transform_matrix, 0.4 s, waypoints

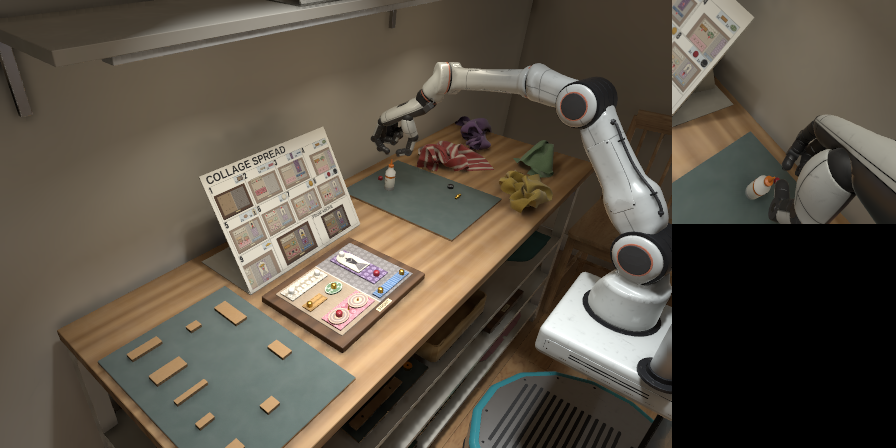R 808 -82 125, -1 1 -100, 96 27 -1, 6, tips 24 47 155, 25 86 157, 9 61 105, -14 57 94, -31 56 85. Base. Camera 9 1129 790, 54 -64 -54, -75 -66 3
matrix: -0.273 0.962 -0.014 0.808 0.962 0.273 0.006 -0.082 0.009 -0.012 -1.000 0.125; gripper: 0.006; thumb: 0.024 0.047 0.155; index: 0.025 0.086 0.157; middle: 0.009 0.061 0.105; ring: -0.014 0.057 0.094; little: -0.031 0.056 0.085
base: 0.000 0.000 0.000

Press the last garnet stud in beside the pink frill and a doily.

matrix: -0.376 0.927 -0.002 0.858 0.927 0.376 0.000 -0.108 0.001 -0.002 -1.000 0.060; index: 0.026 0.086 0.157; middle: 0.009 0.062 0.105; ring: -0.014 0.057 0.093; little: -0.030 0.056 0.084
